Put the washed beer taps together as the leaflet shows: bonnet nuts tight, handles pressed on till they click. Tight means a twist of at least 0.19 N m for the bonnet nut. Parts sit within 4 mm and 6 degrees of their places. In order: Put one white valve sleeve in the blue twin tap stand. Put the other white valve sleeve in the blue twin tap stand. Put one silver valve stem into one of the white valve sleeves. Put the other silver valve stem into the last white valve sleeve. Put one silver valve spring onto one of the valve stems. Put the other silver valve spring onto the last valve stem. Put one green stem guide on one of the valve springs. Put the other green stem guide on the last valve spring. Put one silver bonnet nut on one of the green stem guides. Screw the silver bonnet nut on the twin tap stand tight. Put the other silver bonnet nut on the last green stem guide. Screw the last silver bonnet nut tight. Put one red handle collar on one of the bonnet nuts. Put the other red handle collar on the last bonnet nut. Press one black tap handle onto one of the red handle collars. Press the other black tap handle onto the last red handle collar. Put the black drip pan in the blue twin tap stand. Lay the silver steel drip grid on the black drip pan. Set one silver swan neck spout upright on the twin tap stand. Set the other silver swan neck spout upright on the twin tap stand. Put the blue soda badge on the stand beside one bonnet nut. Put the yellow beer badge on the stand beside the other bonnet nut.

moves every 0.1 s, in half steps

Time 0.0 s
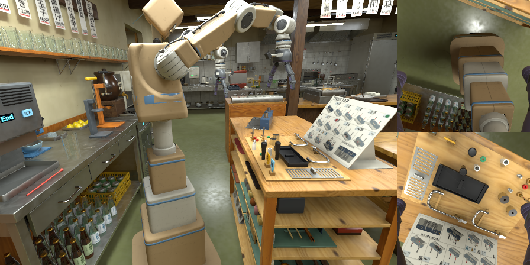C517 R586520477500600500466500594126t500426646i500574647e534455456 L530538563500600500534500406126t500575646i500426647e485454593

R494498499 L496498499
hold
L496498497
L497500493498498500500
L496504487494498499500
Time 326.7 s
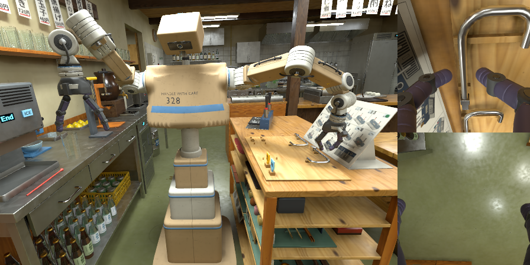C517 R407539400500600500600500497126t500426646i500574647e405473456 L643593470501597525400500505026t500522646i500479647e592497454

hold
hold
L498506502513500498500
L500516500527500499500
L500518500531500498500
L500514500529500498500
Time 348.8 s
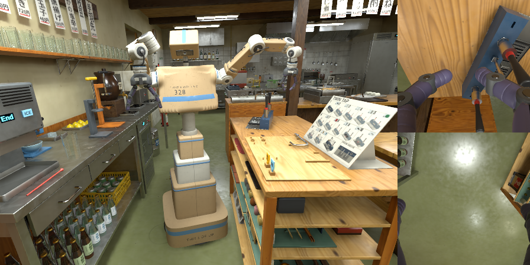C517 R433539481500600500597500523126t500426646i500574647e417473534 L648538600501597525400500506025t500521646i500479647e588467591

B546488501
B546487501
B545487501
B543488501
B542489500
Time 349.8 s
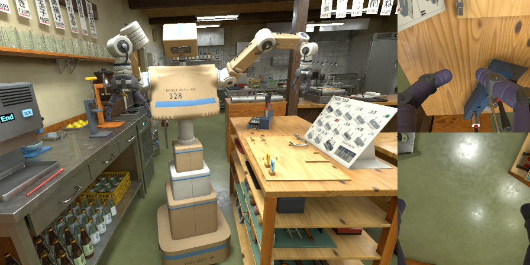C517 R432539432500600500597500523126t500426646i500574647e416473486 L646538553501597525400500506025t500521646i500479647e586467543

B531491500
B529492500
B526493501
B523493501
B520494500
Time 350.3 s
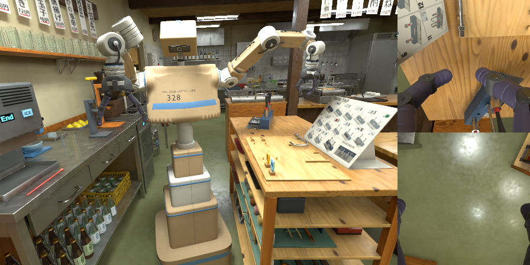C517 R431539416500600500597500523126t500426646i500574647e415473470 L646538538501597526400500505025t500521646i500479647e585467528

B518495500
B515496500
B512497500
B509498500
B506499500
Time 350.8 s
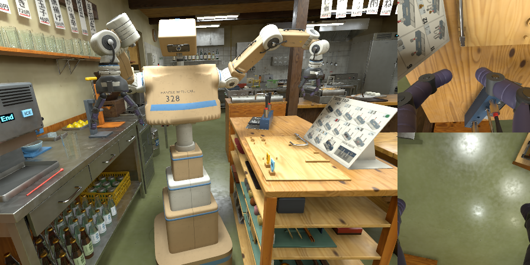C517 R431539408500600500597500523126t500426646i500574647e415473462 L645538530501597526400500505025t500521646i500479647e585467520

hold
hold
hold
hold
hold
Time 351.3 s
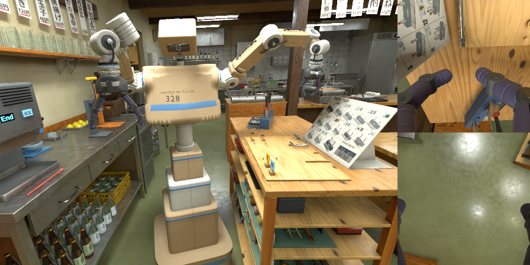C517 R431539408500600500597500523126t500426646i500574647e415473461 L645538529501597525400500505025t500521646i500479647e585467519

L496518499
L496542497
L499564496
L499578494
L498588491
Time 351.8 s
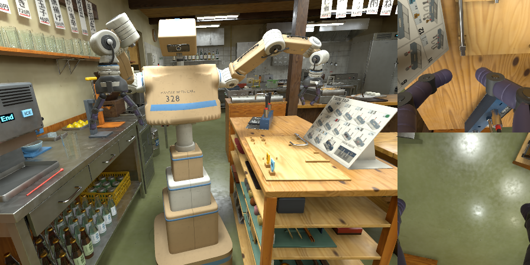C517 R431539408500600500597500523126t500426646i500574647e415473461 L646552528501597526400500505025t500521646i500479647e587474512

L498588491
L498588491
L498590491
L498586491e513552484
L498586491e513552488
